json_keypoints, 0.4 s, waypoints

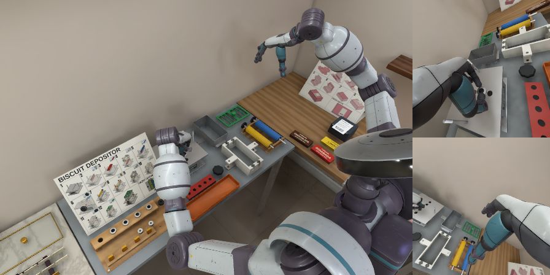R 623 -357 1397, 0 0 -100, 100 0 0, 119, tips 21 -14 152, 30 130 154, 6 130 155. L 746 31 985, 0 0 -100, -50 86 0, 10, tips 25 -36 134, 27 -77 136, 8 -56 78. Base. Camera 27 564 2052, 50 -47 -73, -66 -75 4
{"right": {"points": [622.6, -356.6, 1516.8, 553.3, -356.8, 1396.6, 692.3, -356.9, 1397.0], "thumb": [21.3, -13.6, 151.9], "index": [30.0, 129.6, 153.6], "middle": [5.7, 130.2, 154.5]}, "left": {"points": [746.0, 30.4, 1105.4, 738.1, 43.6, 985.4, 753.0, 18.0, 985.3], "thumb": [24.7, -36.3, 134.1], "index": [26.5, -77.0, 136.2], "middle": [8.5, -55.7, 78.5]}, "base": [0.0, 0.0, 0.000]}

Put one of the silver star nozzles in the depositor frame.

{"right": {"points": [621.9, -355.8, 1516.9, 552.8, -356.0, 1396.7, 691.8, -356.1, 1397.1]}, "left": {"points": [746.4, 23.6, 1097.4, 741.5, 32.2, 977.4, 751.5, 14.9, 977.4], "thumb": [26.7, -57.3, 124.0], "index": [30.0, -56.9, 125.4], "middle": [8.5, -55.7, 80.5]}, "base": [0.1, 0.0, 0.000]}
